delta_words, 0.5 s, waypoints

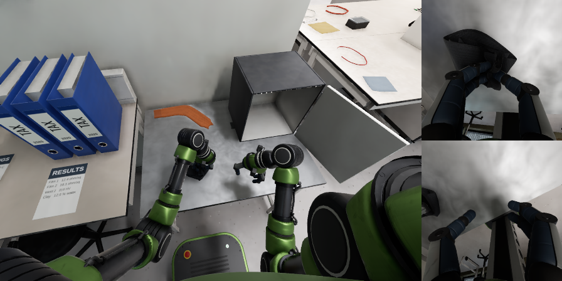R 153 673 289, -8 100 3, 95 9 -31, 57, tips 0 -38 146, 12 36 147, -12 36 147. L -48 732 352, -20 98 4, 97 20 -16, 2, tips 0 9 143, 12 -9 146, -12 -10 145. Base. Head -10 55. Camera 1595, 0 82 57, 100 0 0

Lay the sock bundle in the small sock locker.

R right 0 open 7t500497500i500504500m500504500 L right 32 up 5 near 11 open 24t500513502i500488501m500489502 B500500500
